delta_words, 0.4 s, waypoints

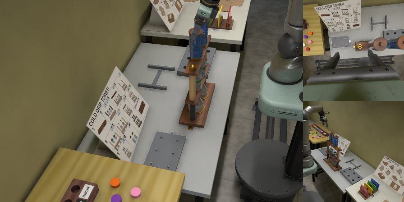R 115 665 1116, -32 94 11, 30 0 95, 90. Camera 1217, -6 67 74, 100 8 0

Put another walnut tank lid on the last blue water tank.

done
